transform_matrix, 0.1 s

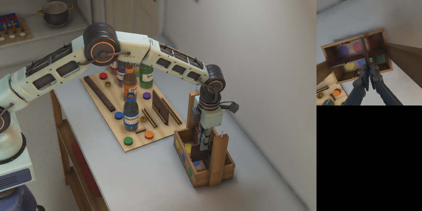R 647 -140 134, 0 1 -100, -12 -99 -1, 4. Base. Camera 35 -1055 1309, 32 66 -68, 91 -41 3
matrix: 0.993 -0.117 -0.004 0.647 -0.117 -0.993 0.010 -0.140 -0.005 -0.010 -1.000 0.134; gripper: 0.004
base: 0.000 0.000 0.000

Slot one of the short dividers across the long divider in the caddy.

matrix: 0.993 -0.117 -0.004 0.647 -0.117 -0.993 0.010 -0.140 -0.005 -0.010 -1.000 0.114; gripper: 0.000
